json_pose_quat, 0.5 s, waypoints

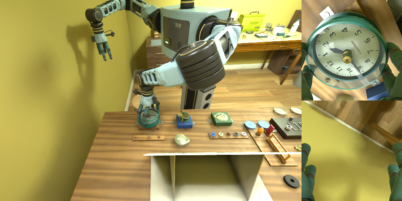R 404 -350 1117, 0 0 -100, 0 100 0, 112, tips 19 -66 131, 19 66 131, -19 66 131, -19 -66 131. L 337 96 920, 0 0 -100, -92 -40 0, 105, tips 19 53 133, 19 -68 130, -19 -66 130, -19 52 134. Base. Camera 560 573 1444, -34 -69 -64, -87 49 -6
{"right": {"position": [0.404, -0.350, 1.117], "rotation": [0.001, 0.000, -1.000, -0.002], "gripper": 0.112, "thumb": [0.019, -0.066, 0.131], "index": [0.019, 0.066, 0.131], "middle": [-0.019, 0.066, 0.131], "ring": [-0.019, -0.066, 0.131]}, "left": {"position": [0.337, 0.096, 0.920], "rotation": [0.002, -0.837, 0.547, 0.001], "gripper": 0.105, "thumb": [0.019, 0.053, 0.133], "index": [0.019, -0.068, 0.130], "middle": [-0.019, -0.066, 0.130], "ring": [-0.019, 0.052, 0.134]}, "base": [0.000, 0.000, 0.000]}

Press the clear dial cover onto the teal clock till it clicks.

{"right": {"position": [0.404, -0.349, 1.117], "rotation": [0.000, 0.000, -1.000, -0.001]}, "left": {"position": [0.337, 0.097, 0.908], "rotation": [0.001, -0.837, 0.547, 0.002], "gripper": 0.090, "thumb": [0.019, 0.040, 0.134], "index": [0.019, -0.045, 0.136], "middle": [-0.019, -0.049, 0.134], "ring": [-0.019, 0.030, 0.135]}}
